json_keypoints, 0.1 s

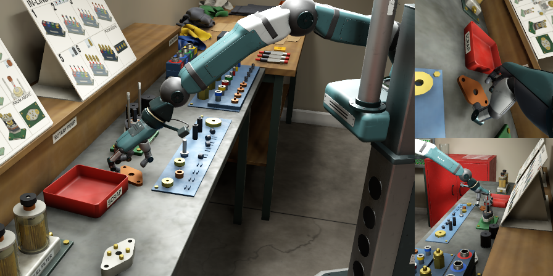R 62 751 822, 21 6 -98, -27 96 0, 37, tips 15 11 112, 16 82 114, 6 44 74. Base. Camera -1138 832 1472, 88 -21 -42, -22 -98 3
{"arm": {"points": [36.6, 743.7, 939.2, 69.4, 723.6, 822.0, 54.1, 778.0, 822.0], "thumb": [15.2, 11.3, 112.4], "index": [15.6, 82.3, 113.6], "middle": [6.1, 43.5, 74.2]}, "base": [0.0, 0.0, 0.000]}

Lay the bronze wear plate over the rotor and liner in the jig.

{"arm": {"points": [36.5, 743.7, 938.7, 69.5, 723.3, 821.6, 54.0, 778.0, 821.6], "thumb": [15.3, 10.6, 112.2], "index": [15.6, 82.5, 113.7], "middle": [6.6, 43.6, 74.7]}, "base": [0.1, 0.0, 0.000]}
